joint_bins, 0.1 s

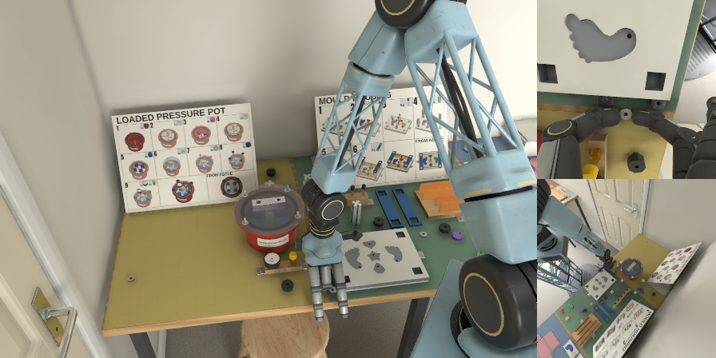R joints 44 46 24 134 -83 17 -74, 465 -164 3, 0 0 -100, -64 77 0, 15, tips 0 -21 158, 30 125 157, 0 17 160, -30 125 157. Torso joints 560. Camera 137 536 974, 43 -64 -64, -85 -53 -4

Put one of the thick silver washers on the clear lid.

128 128 128 128 128 128 128 12 128 129 128 128 128 128 128 126 128 128 128 128 128
